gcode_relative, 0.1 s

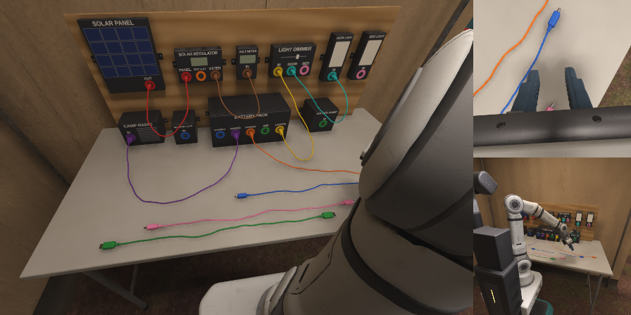R 329 -324 113, 26 -41 -87, -84 -54 0, 31. Base. Head -8 44. Camera 5 139 550, 71 -10 -70, -14 -99 0

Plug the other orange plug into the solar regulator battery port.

G91 G1 X1.5 Y-29.4 Z-2.3 A0.0 B0.0 C-5.2 S30.8
